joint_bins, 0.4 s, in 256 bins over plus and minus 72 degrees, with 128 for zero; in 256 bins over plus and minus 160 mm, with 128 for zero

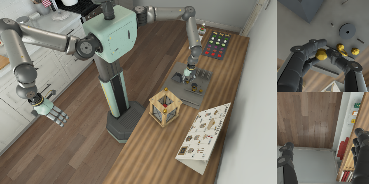R joints 40 138 -50 121 -72 30 67, 201 -592 424, 1 0 -100, 91 41 1, 126, tips 0 -75 145, 23 74 147, 0 74 147, -23 74 147. L joints 87 55 -119 98 -60 -6 -10, 481 353 104, 1 0 -100, 78 62 1, 17, tips 0 16 144, 23 -1 145, 0 -20 147, -23 -13 147. Torso joints 929. Base. Camera 864 -557 1188, -45 40 -80, 72 69 -6

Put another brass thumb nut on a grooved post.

128 128 128 128 128 128 128 255 128 128 128 128 128 128 128 128 128 128 128 128 134 124 141 135 111 132 178 5 128 128 128 128 128 128 128 128 128 128 128 128 128 128 128 128
